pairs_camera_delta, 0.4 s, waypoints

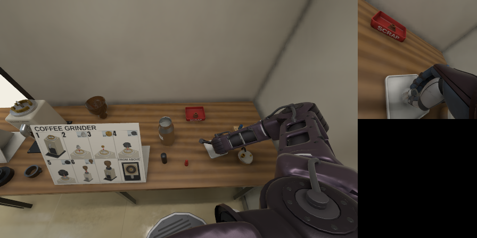R 198 139 771, 0 62 78, 47 -69 55, 13, tips 12 23 104, 21 48 106, 5 50 105, -8 34 48, -18 33 44. Base. Head -22 51. Camera 723, 0 -63 -78

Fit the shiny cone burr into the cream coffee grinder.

position x=-6 y=-31 z=-28 rotation rx=+3.1 ry=-0.8 rz=-2.1 grip=-13 thumb thumb_x=+3 thumb_y=+13 thumb_z=-4 index index_x=-2 index_y=-7 index_z=-3 middle middle_x=+0 middle_y=-4 middle_z=-3 ring ring_x=+0 ring_y=+1 ring_z=-1 little little_x=+0 little_y=+1 little_z=-1 | base forward=+0 left=+0 turn_left=+0.0
